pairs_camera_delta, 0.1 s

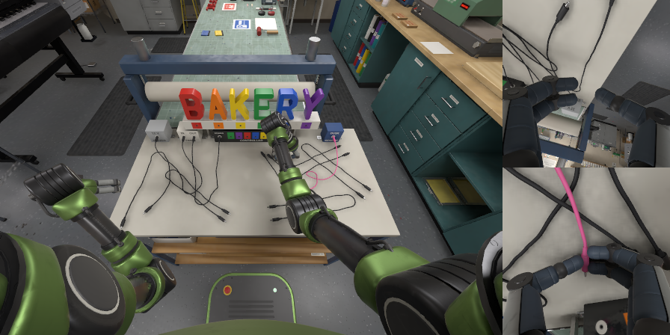R 153 -38 900, 0 52 85, -99 -13 8, 4, tips 0 -12 128, 12 10 130, -12 8 130. L -488 74 662, 12 10 99, -98 19 10, 21, tips 0 20 130, 12 -18 131, -12 -18 131. Base. Head 0 55. Camera 717, 0 -57 -82

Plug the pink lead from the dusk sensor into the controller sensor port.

R: position x=+0 y=+0 z=+0 grip=-3 thumb thumb_x=+0 thumb_y=+2 thumb_z=-1 index index_x=+0 index_y=-2 index_z=-1 middle middle_x=+0 middle_y=-2 middle_z=-1 | L: position x=+0 y=+0 z=+0 grip=-1 thumb thumb_x=+0 thumb_y=+0 thumb_z=+0 index index_x=+0 index_y=+0 index_z=+0 middle middle_x=+0 middle_y=-1 middle_z=+0 | base forward=+0 left=+0 turn_left=+0.0
